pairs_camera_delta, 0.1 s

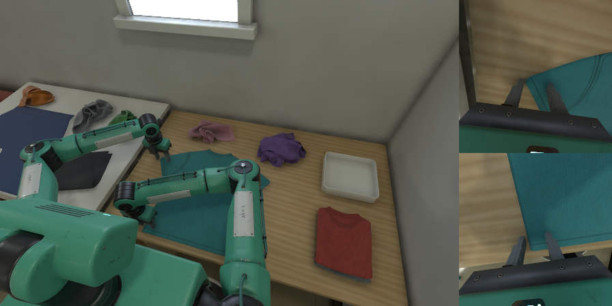R -309 266 909, 5 64 77, 96 18 -22, 38. L -307 23 1110, 5 64 77, 96 19 -22, 45. Base. Camera 871, -5 -64 -77

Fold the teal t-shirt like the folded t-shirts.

R: position x=+0 y=+2 z=+2 | L: position x=+0 y=+2 z=+2
